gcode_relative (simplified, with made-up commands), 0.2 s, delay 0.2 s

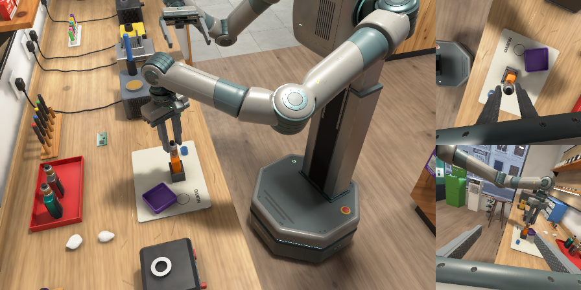R 481 -244 263, 22 94 -27, 97 -19 13, 128. L 714 71 140, 0 0 -100, 98 22 0, 33. Base. Camera 967 819 881, -34 -63 -70, -86 51 -4

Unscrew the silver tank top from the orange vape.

T2 G91 G1 X0.1 Y0.1 Z-0.3 A-0.2 B-0.3 C-23.2 S33.4
